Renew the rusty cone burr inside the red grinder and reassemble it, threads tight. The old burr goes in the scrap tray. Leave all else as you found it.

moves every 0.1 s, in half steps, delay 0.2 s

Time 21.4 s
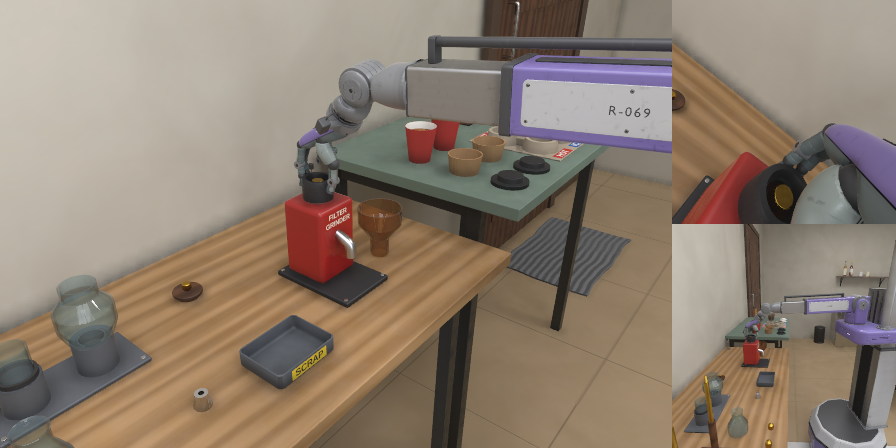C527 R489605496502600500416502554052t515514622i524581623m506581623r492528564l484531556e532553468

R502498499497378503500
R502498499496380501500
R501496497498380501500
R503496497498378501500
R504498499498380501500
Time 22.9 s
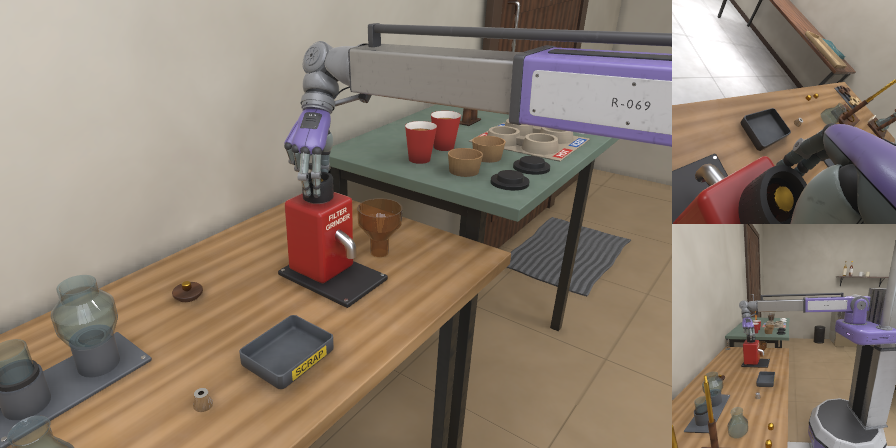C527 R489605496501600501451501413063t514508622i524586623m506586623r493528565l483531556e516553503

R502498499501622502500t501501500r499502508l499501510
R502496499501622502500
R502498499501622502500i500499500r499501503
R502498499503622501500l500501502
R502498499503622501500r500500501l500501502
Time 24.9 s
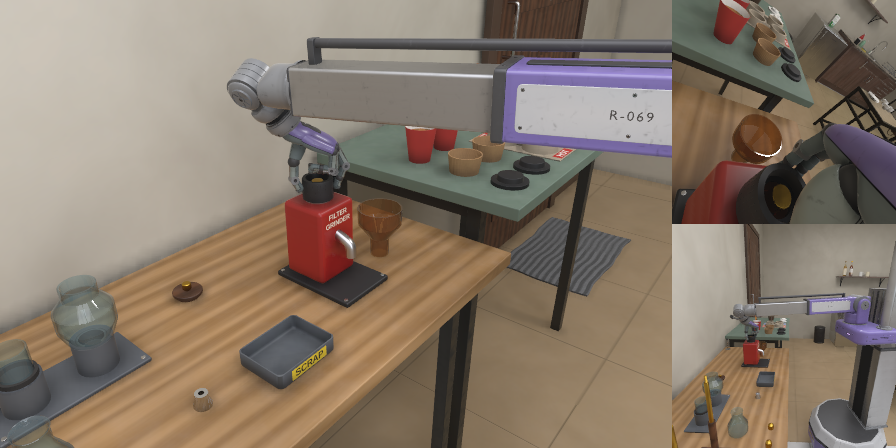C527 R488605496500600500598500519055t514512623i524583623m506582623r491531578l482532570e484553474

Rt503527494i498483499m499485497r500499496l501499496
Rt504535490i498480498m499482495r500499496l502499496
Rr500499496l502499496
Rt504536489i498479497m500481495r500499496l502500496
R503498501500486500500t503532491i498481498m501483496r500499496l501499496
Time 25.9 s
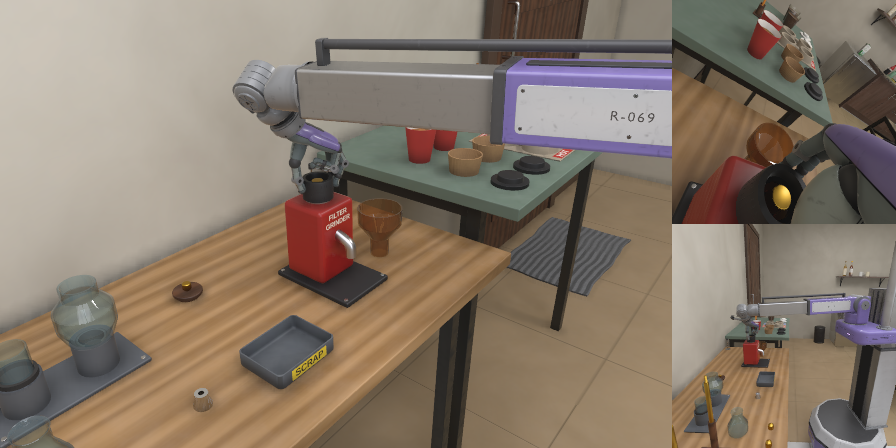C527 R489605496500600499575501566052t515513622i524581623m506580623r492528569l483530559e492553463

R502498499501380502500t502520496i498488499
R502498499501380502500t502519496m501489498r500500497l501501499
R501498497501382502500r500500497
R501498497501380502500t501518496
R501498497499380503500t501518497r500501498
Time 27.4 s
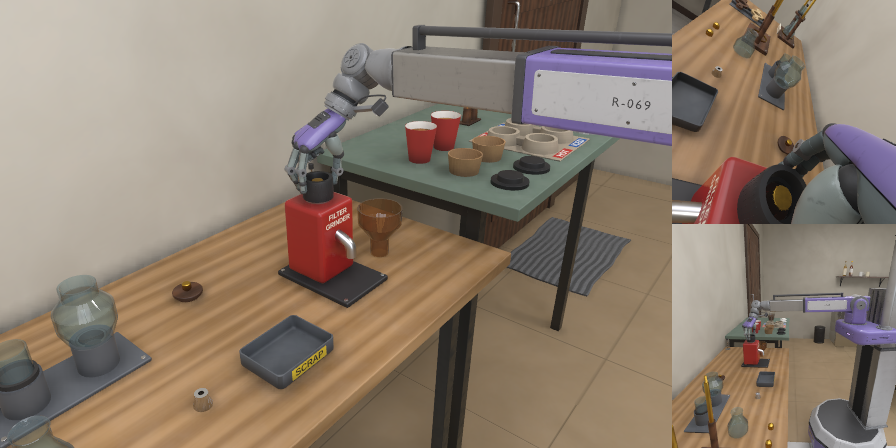C527 R488605496500600501422501437053t513513622i523581623m506581623r492529564l483531556e525553497

R504498499497382499500t501503500i500499500m500498500r500500499l501500500
R502498499497394499500t501500500i500501500m500501500r500500501l500500499
R502498499497436499500i500501500r499500500l499500500
R502498499499490498500t501500500i500501500m500501500r500500499l500500501
R504498499500552500500t499500500i500502500m500501500r500500499l500500501
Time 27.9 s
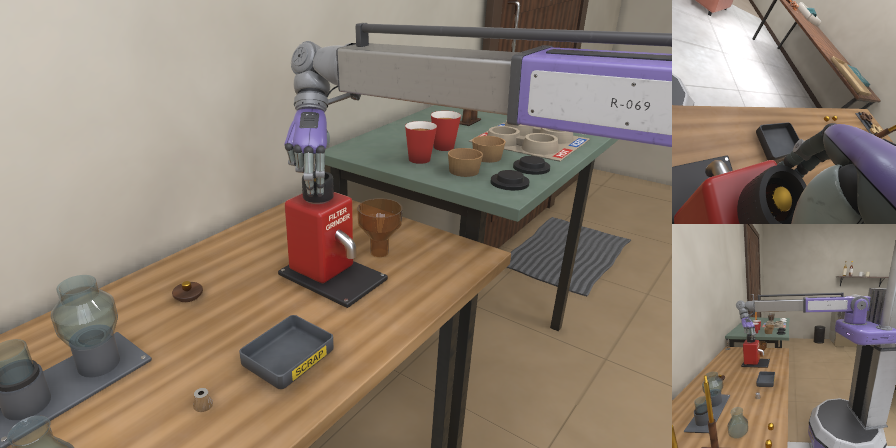C527 R488605496500600500500500400056t514511622i523582623m506582623r492529565l483531556e503553506

R502498499500596500500t499497500i500504500m500504500
R502498499500616500500t500495499i500505500m500505500r500500503l500501504
R502498499500620500500t501497500l500500506
R502498499501622502500t501499500m501502500r499501509l500500509
R502496499501622502500l500500505
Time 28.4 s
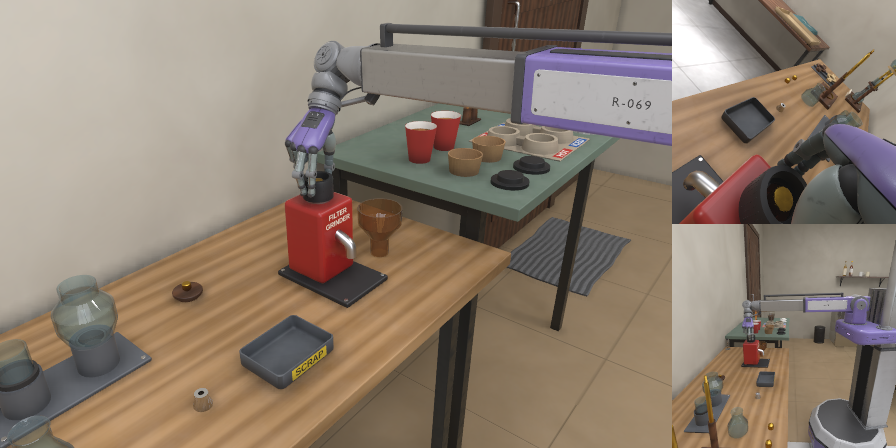C527 R489605496501600500434501425066t514507622i523588623m506587623r492529567l482531560e521553501

R502496499501622502500t501501500r500501504l500501507
R502496499503622501500i500499500r500501503l500501506
R502498499503622503500r500501503l500501504
R502496499503620503500r500501503l500501502
R501496497503622503500l500501502
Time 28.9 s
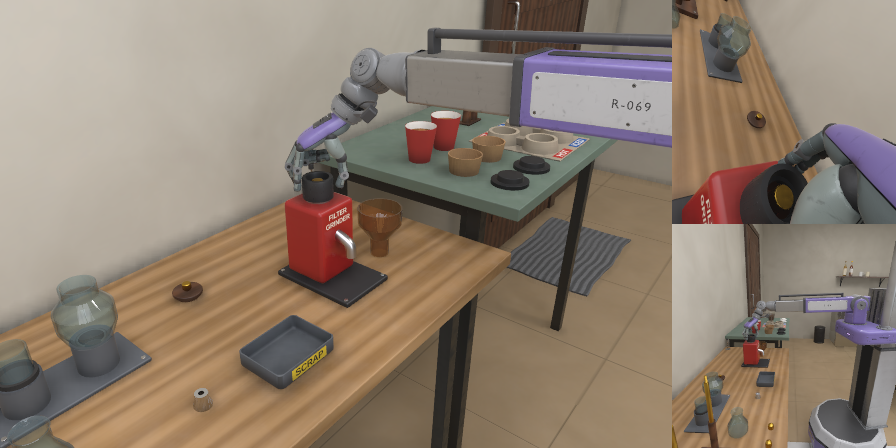C527 R489605496502600499402502519065t515508622i523587623m507588623r492531576l482532569e534553478

R499496498503622501500
R499496498503622501500
R498496501504620501500
R501496502504620501500
R501496502504620499500
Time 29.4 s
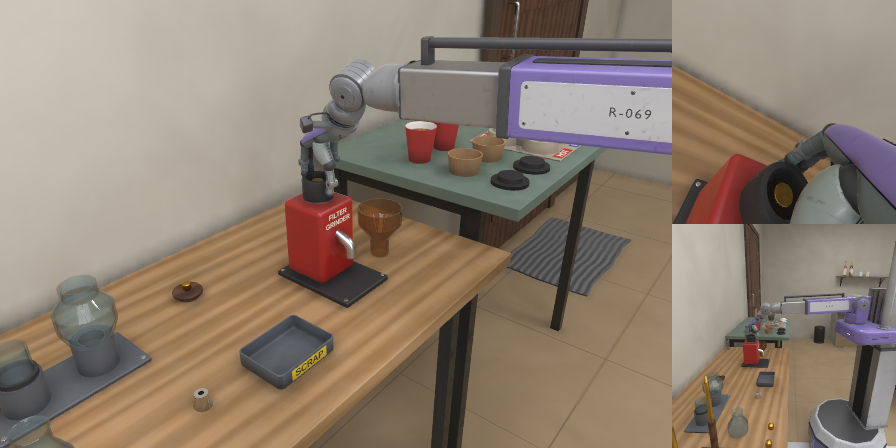C527 R489605495500600498466502594065t515508622i523588623m507588623r492531578l482533571e523553458

R501498502502622499500
R498498501502620499500
R500498500502620499500
R500496500499622498500t500502500i500496500m500498500
R501498502499622498500t500506500i500494500m500494500
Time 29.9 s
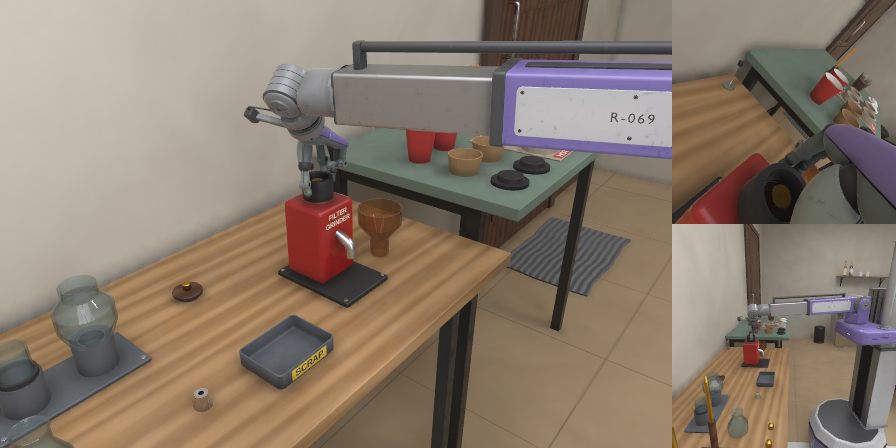C527 R489605496499600500563501577065t515508622i523587623m507588623r492531578l482533571e497553460

R501498502499608498500t500509500i500494500m500491500
R503496501499564498500t500509500i500494500m500495500
R502496499499526498500t500498499i500498500m500499499
Rt501505499i500495500m500496499r500500498l501500499
Rt502513498i499492500m499492498r500499496l501499496
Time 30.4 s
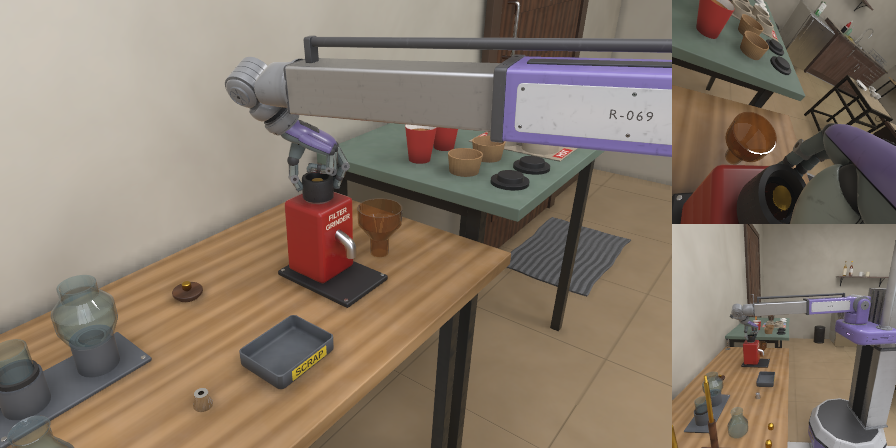C527 R489605496500600500598500517056t514511622i524582623m507582623r492531578l482533571e484553474

R502498499498498501500t502518498i499490500m499491499l502499496
R502498499498466501500r500499496l502499496
R503498501501422502500t501518497i499488499m500490498r500499496l502499496
R502498499501392502500r500499496l501499496
R502498499500382500500r500499496l501499496
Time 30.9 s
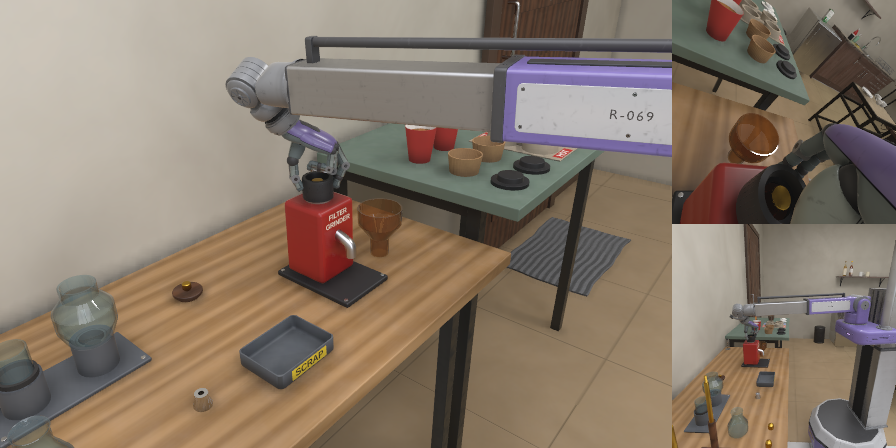C527 R489605496500600499592501540053t515513622i524581623m506580623r492530573l483531565e487553469

R500498500500380500500r500499496l501499496
R502498499503378501500r500499496
R501498497501380502500r500499496l500500498
R501498497501380502500r500499496
R501498497501380502500
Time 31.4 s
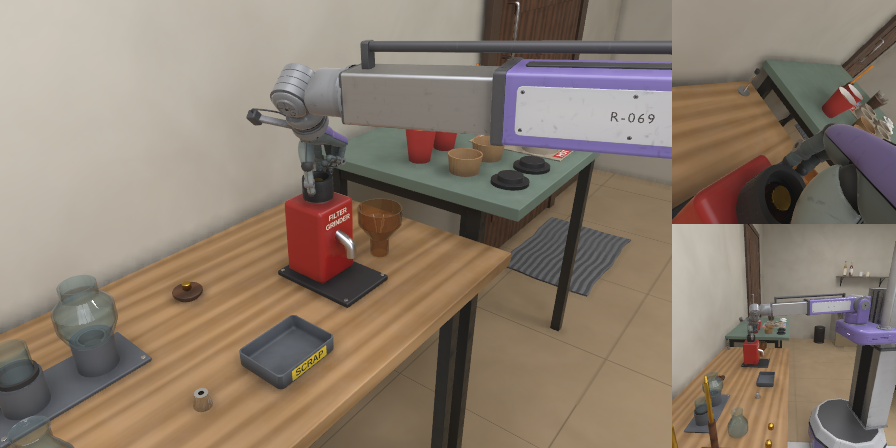C527 R489605496501600499514501599053t515513622i524581623m506580623r492528568l484530559e510553456

R503498497501380504500r500500497l500501499
R503498497499380504500
R503498497499380503500
R504498499499380503500i498487499m501489498r499501498
R504498499499380503500
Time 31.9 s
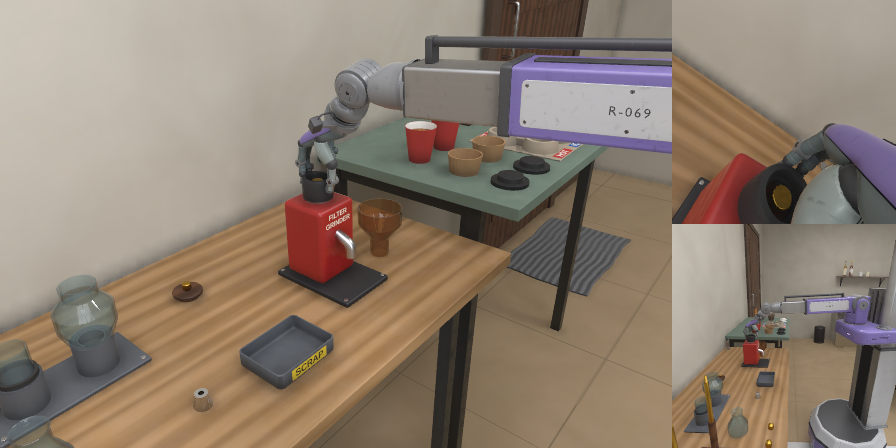C527 R489605496502600500422502562053t514514622i525582623m505581623r492528565l483531557e531553466

R503498497499378503500
R503498497497380503500
R503498497496378501500
R502496499498378501500
R502496499498378501500t504517497
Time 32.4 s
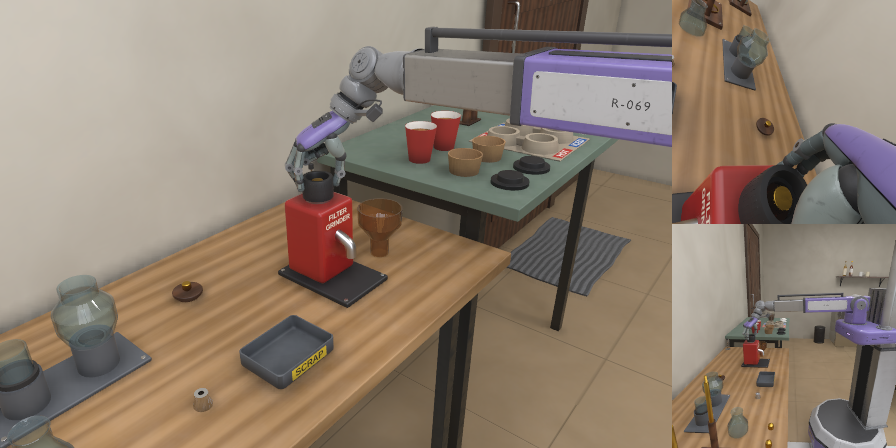C527 R488605496501600501407501464052t513514622i524581623m506581623r492529564l483531557e530553490

R502498499497382499500t504516498i498489500m501490499
R504498499497382499500t501507499i499495500m500496499r500500499
R504496499497382499500t499500500i500501500m500501500r500499500
R502496499497414499500t499500500r499500500
R502498499499460498500i500501500m500501500r500501500
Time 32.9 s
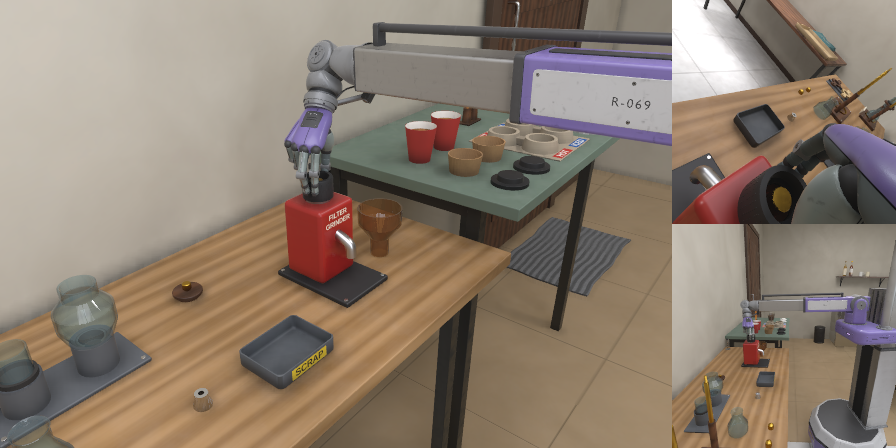C527 R489605496499600501483501401054t513512622i523582623m505582623r492528565l483531557e508553506

R502498499499522498500t500499500i500501500m500501500r500501500
R502498499500576500500t500499500i500502500m500502500r500500499
R502498499500610500500t500495499i500506500m500505500r500500501l500500502
R504498499500620500500t501496499i500505500r500500503
R502498499501622502500t502498500r499502509l500500508
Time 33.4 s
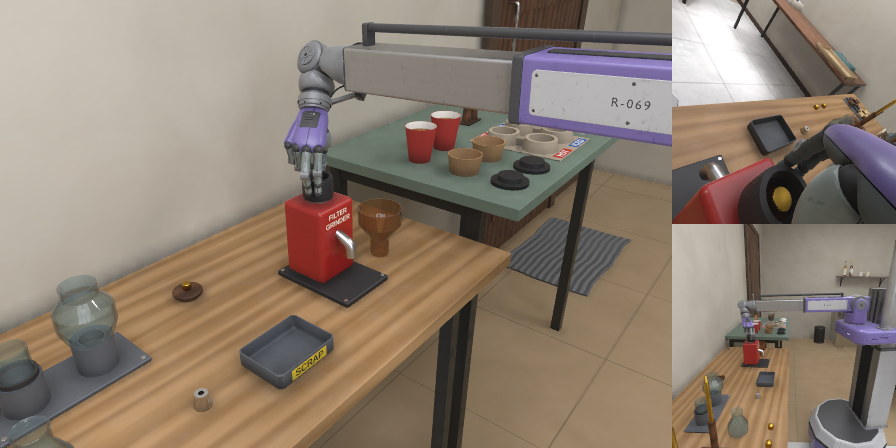C527 R489605496501600501460501408061t513509622i524585623m506585623r492529565l483531557e514553505

R502498499501622502500m501501500l500500506
R502496499501622502500i500499500r500501506l500501508
R502496499501622502500r500501503
R502496499503622503500r500501503l500501505
R502498499503622503500
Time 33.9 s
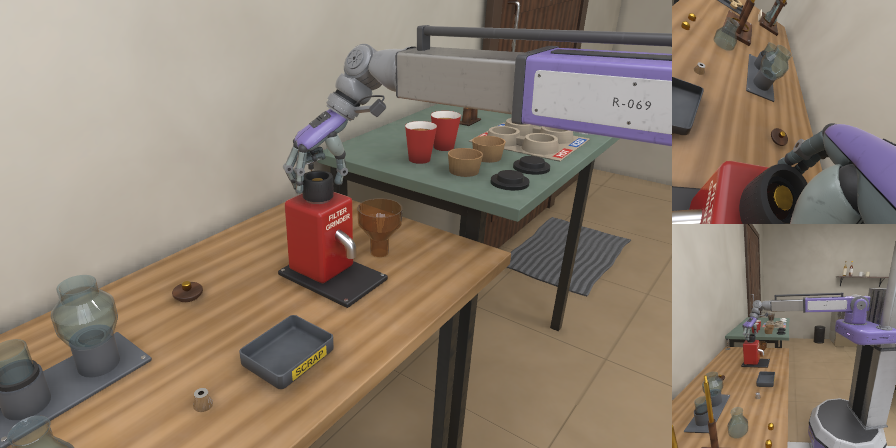C527 R489605496502600499401502487065t515507622i524587623m506588623r492530576l483531567e533553486

R501496497503622503500
R499496498503622501500l500501502
R500496500503620501500
R500496500503620501500
R500496500504622501500
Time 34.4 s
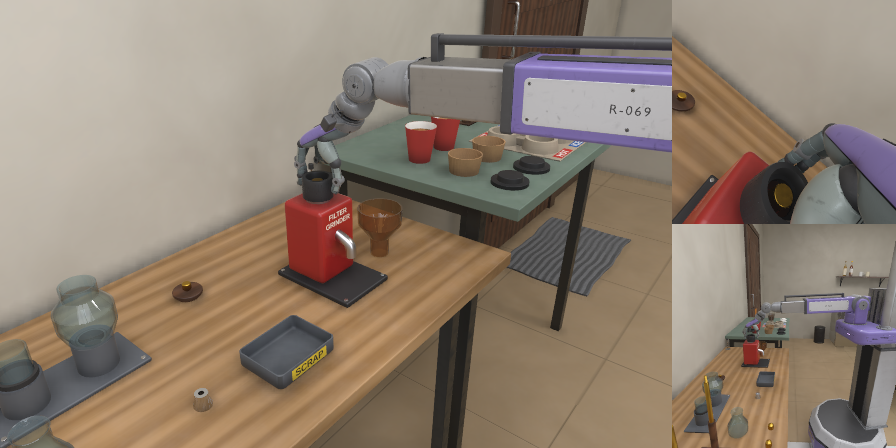C527 R489605496501600498439502579065t515507622i524587623m507588623r491531578l482532570e528553462

R500496500504620501500
R500498500504622499500
R501498502502622499500
R501498502502622499500
R500496500500620500500t500501500i500497500m500499500
